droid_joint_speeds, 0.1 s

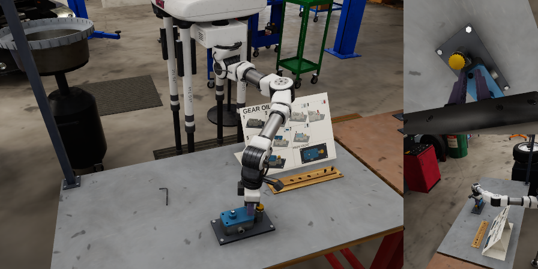R joints -14 93 102 68 82 80 65, 837 -209 80, -1 1 -100, 88 -47 -1, 17. Torso joints 673. Base. Camera 1452 -618 872, -78 31 -55, 39 92 -3

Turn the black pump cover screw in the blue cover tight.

[0.01, 0.05, 0.07, 0.00, -0.07, -0.04, -2.19, 0.85, 0.000, 0.000, 0.000, 0.00]
